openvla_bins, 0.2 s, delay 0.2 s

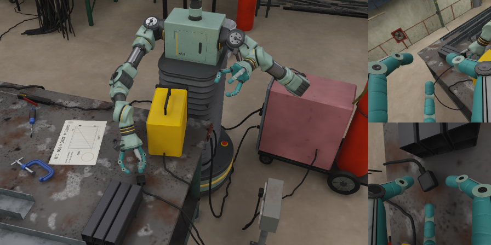R -197 193 1568, 22 97 10, -48 2 88, 60, tips 0 -38 147, 33 19 146, -33 19 147. L 164 -149 1492, -64 55 -53, -77 -50 40, 62, tips 0 39 147, 34 -19 147, -33 -19 147. Camera 2003, 1 -75 -66

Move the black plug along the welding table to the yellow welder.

130 128 128 131 147 130 108 128 128 128 128 128 128 128 128 128 128 128 128 128 128 128 112 128 128 128 128 128 128 128 128 128
